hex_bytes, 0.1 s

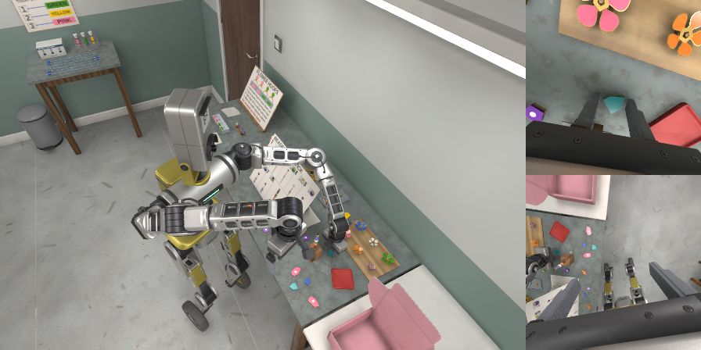R 67 830 459, 0 100 0, -68 0 -73, 110. L 311 1278 726, 0 100 0, 51 0 -86, 41. Base. Camera 1296, 0 73 68, 100 0 0

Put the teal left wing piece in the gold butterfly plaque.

800800800800800800000800800800800800800C56800800800
